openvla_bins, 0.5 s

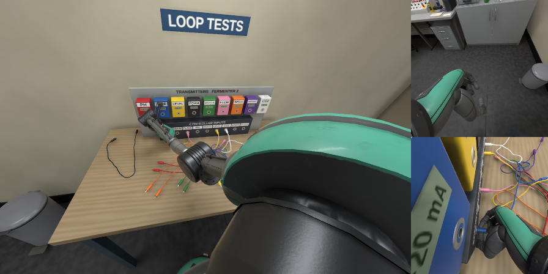R -227 -9 801, -38 26 89, 89 37 27, 0, tips 13 37 106, 18 57 108, 6 45 63, -10 44 55, -22 42 51. L -587 379 88, -18 40 90, 80 -47 37, 9, tips 17 -30 107, 18 -65 107, 7 -43 74, -10 -40 66, -21 -39 59. Base. Head -52 37. Camera 558, 6 -77 -64

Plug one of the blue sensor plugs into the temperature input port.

127 126 131 128 128 128 0 128 128 128 128 128 128 128 128 128 128 128 128 128 128 128 128 128 128 128 128 128 26 128 128 128 128 128 128 128 128 128 128 128 128 128 128 128 128 128 128 128 128
